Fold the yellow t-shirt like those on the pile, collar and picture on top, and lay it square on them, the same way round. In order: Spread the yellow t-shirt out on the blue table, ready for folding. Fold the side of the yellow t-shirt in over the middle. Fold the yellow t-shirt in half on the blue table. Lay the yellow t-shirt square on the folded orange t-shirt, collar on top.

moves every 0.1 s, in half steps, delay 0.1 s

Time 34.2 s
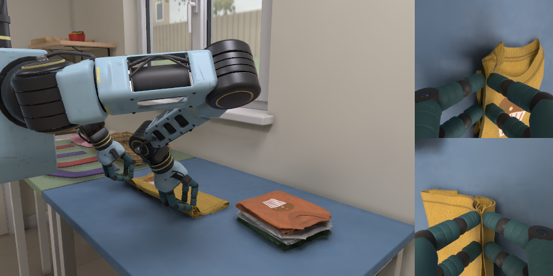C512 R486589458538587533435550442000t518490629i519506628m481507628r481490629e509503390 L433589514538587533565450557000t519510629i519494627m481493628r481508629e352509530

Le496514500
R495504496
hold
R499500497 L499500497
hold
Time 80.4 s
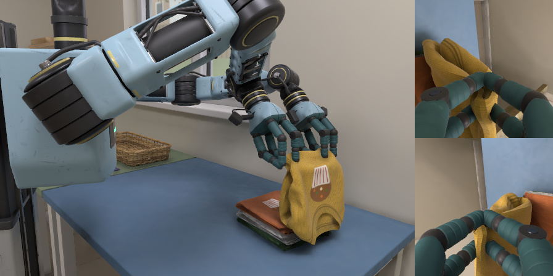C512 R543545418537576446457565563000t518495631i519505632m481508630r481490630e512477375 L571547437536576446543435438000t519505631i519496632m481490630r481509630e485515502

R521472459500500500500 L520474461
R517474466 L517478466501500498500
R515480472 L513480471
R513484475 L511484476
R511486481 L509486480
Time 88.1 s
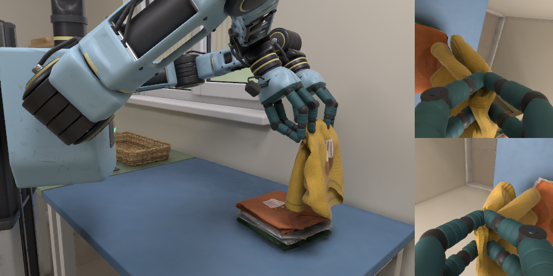C512 R547530412546585473438552559000t518495631i519505632m481509630r481490630e508470353 L566530437537585462572448455000t519505631i519496632m481490630r481509630e485502502

R490476509502466521500 L467472534519474511500
R491478509502466521500 L464474532518474513500e489458500
R493480510502466521500 L463478534517474512500
R494484513502464521500 L463482534515472515500
R493488515502464521500 L461484533512472516500
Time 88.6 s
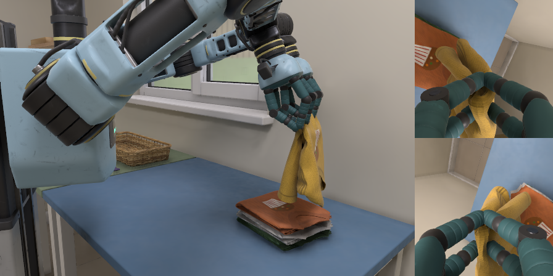C512 R545525415537592486417539539000t518495631i519505632m481509630r481490630e509472348 L558525445536592482585460465000t519505631i519496632m481490630r481509630e482492504

R495492515502466521500 L460490530512470518500
R495494515503466519500 L460492530510470517500
R496496518503468519500 L461496529507470518500
R496498518503468519500 L462496527506470520500
R496498520503470519500 L463498525504470520500
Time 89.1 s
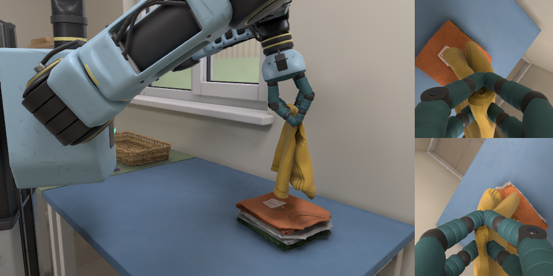C512 R544524419525597495405526517000t518495631i519505632m481509630r481491630e510475348 L550524452526597495595474483000t519505631i519496632m481489630r481508630e480489504

R497498521503470517500 L463500525503470519500
R497498521502472516500 L463500523501472518500
R497500521502472516500 L464498521501472518500
R496500520500474515500 L467498520501474518500
R496500518500476515500 L468498518500476515500
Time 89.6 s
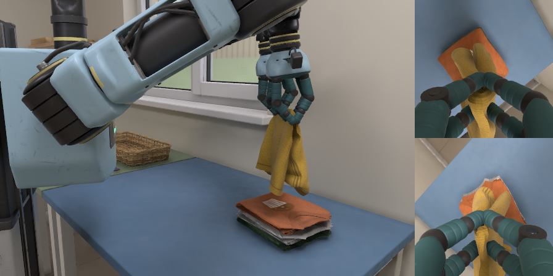C512 R544524423513599500401513496000t518495631i519505632m481509630r481491630e513478351 L543524457513599500599487504000t519505631i519496632m481489630r481508630e479488506

R497498516501478513500 L471500516500478515500r500472482
R497498516499480513500 L474498515499480513500
R497500516498482510500 L476498514499482513500
R498498514498484510500 L479498513498484510500
R497498512499486508500 L481500509499486508500
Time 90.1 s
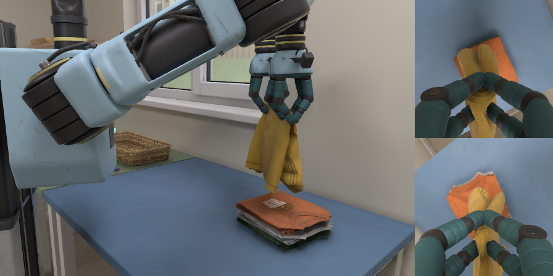C512 R544524426504600501402504483000t518495631i519505632m481509630r481491630e514479355 L538524460505600501598495517000t519505631i519496632m481489630r481508630e478487507

R496498509499490506500 L484500506499488508500
R497500507500492504500 L488500503
L490498502498496504500
L495498502499498502500
R497498501500498500500
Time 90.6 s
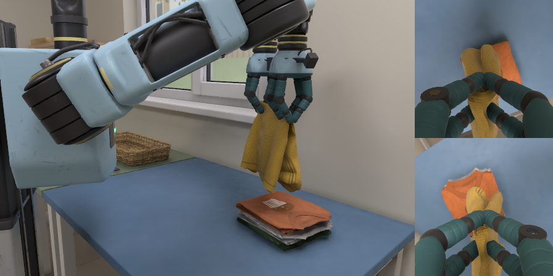C512 R544524428500600500403500476000t518495631i519505632m481509630r481491630e515480358 L535524461500600500597500524000t519505631i519496632m481489630r481508630e477488508

hold
hold
hold
hold
B498500503
B494502514
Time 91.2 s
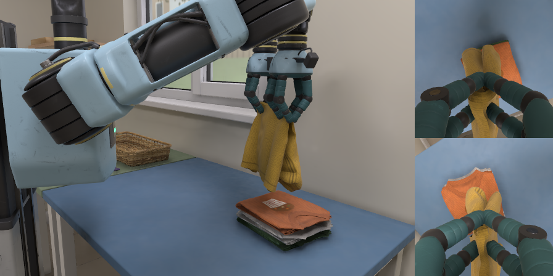C512 R544524429500600500403500476000t518495631i519505632m481509630r481491630e515480358 L535524461500600500597500524000t519505631i519496632m481489630r481508630e477488508

R496498498 B488504529
B481505543
B475507554
L491498500 B471508563
B469508568
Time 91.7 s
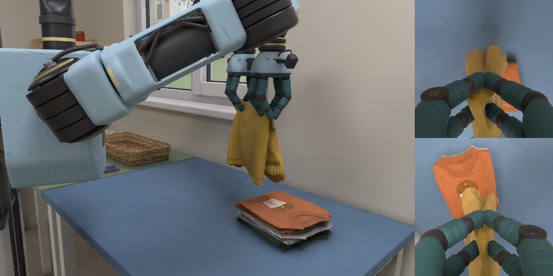C512 R533524443500600500407500464000t518495631i519505632m481509630r481491630e513480369 L521524475500600500593500536000t519505631i519496632m481489630r481508630e457488514

B468508571
B469508570
B471507565
B474506557
B479505547
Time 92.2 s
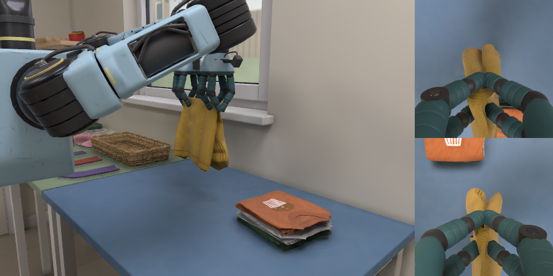C512 R501524472500600500421500439000t518495631i519505632m481509630r481491630e502480397 L480524499500600500580500561000t519505631i519496632m481489630r481508630e405488518

B485504534
B491503520
hold
hold
hold
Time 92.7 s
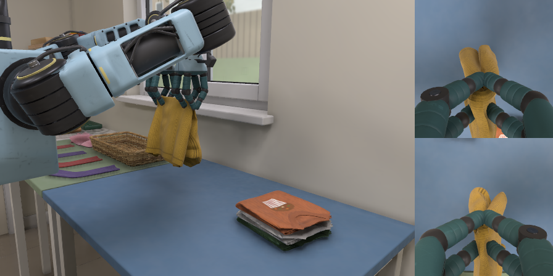C512 R489524479500600500427500432000t518495631i519505632m481509630r481491630e499480403 L466524503500600500574500568000t519505631i519496632m481489630r481508630e394488517

R497498497500500500500
hold
hold
hold
hold
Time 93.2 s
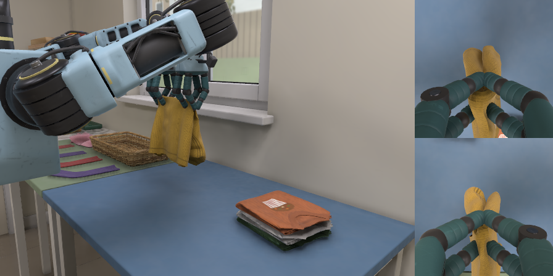C512 R490524478500600500426500432000t518495631i519505632m481509630r481491630e499480403 L466524503500600500574500567000t519505631i519496632m481489630r481508630e393488517

hold
hold
hold
R498498499500498500500 L496498498500498500500
R498498499500496500500 L495498498500494500500
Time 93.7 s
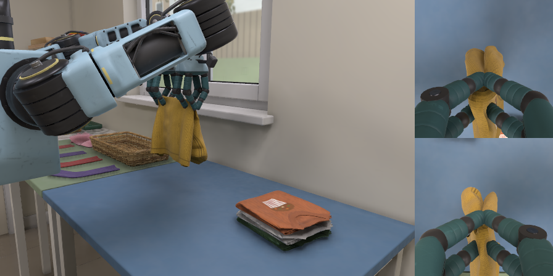C512 R490524478500600500427500432000t518495631i519505632m481509630r481491630e499480403 L467524503500600500574500567000t519505631i519496632m481489630r481508630e393488517

R499500502500492500500 L493498497500490500500
R500500504500488500500 L492500494500488500500
R501500507500484500500 L490500493500484500500
R500502509500482500500 L488500492500482500500
R502502510500478500500 L486502492500478500500
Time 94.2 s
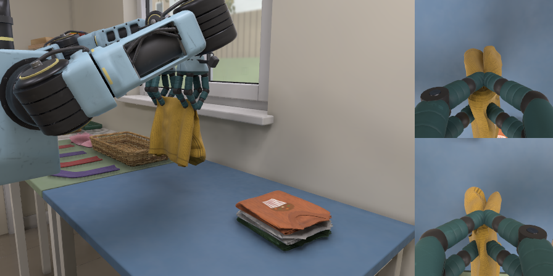C512 R490524479500600500431500428000t518495631i519505632m481509630r481491630e498480404 L466524502500600500569500572000t519505631i519496632m481489630r481508630e393488517

R501502512500476500500 L483502490500476500500
R502504514500472500500 L483504490500472500500
R502504516501470498500 L482504487500470500500
R501506518501466498500 L481506485500466500500
R500508520500464500500 L481508485500464500500
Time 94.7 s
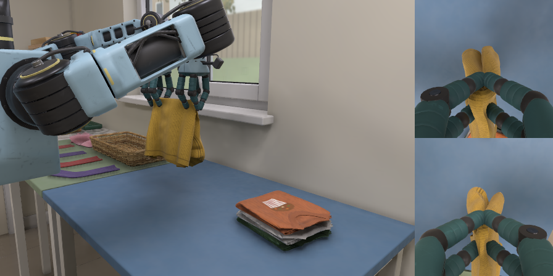C512 R491525483500600500447500415000t518495631i519505632m481509630r481491630e497482408 L462525500500600500553500585000t519505631i519496632m481489630r481508630e389487519

R499510522502464501500 L481510483500464500500
R498510523502462501500 L481510483500462500500
R498512525501460498500 L482512481500460500500
R497514527501458498500 L483512479500458500500
R495516526500458500500 L485514480500458500500
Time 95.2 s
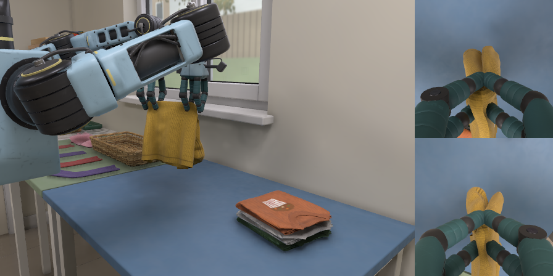C512 R491527488500600500473500404000t518495631i519505632m481509630r481491630e495485413 L459527497500600500527500596000t519505631i519496632m481489630r481508630e387487520

R492518527500458500500 L486516478499458502500
R492518527502458501500 L487518479499458502500
R491518529503458499500 L490520478500458500500
R490520528503458499500 L492520479500458500500
R486522527501458498500 L492522479500458500500
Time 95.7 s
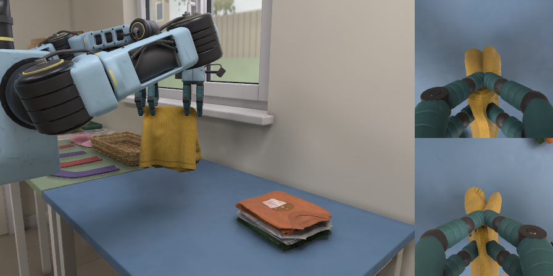C512 R490531494500600500501500400000t518495631i519505632m481509630r481491630e493487418 L456531493500600500499500600000t519505631i519496632m481489630r481508630e386487520

R485522524500458500500 L494522480498458499500
R485524524500460500500 L494524480498460499500
R485524524500462500500 L496524480500462500500
R483524523500464500500 L497524481500464500500
R484524521503464499500 L499522482500464500500
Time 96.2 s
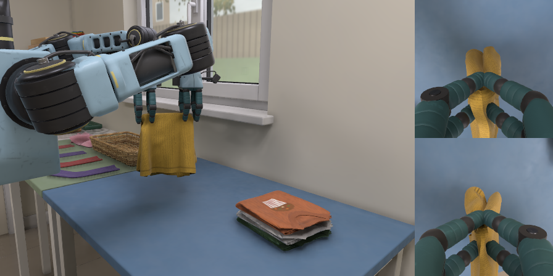C512 R487536500500600499531500405000t518495631i519505632m481509630r481491630e489491424 L455536489500600500469500595000t519505631i519496632m481489630r481508630e386487521

R483522519503466499500 L500522485500466500500
R484522517502468501500 L502522486500470500500
R485522515500472500500 L501522487500472500500
R488520512500476500500 L501520487500474500500
R487518510501478498500 L500518489500478500500
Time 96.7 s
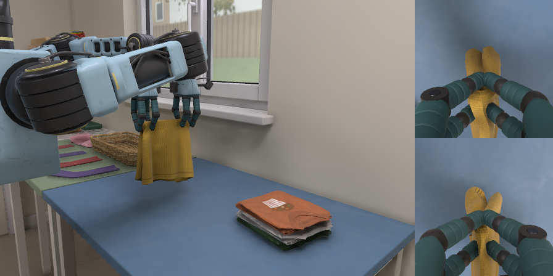C512 R484542505500600500555500416000t518495631i519505632m481509630r481491630e486494429 L456542486500600500445500584000t519505631i519496632m481489630r481508630e387488520

R488516508501482498500 L501516492500482500500
R490512507500484500500 L501512492501484498500
R492508503500488500500 L501510494501488498500
R495506502 L500506496500492500500
R496502498502496501500
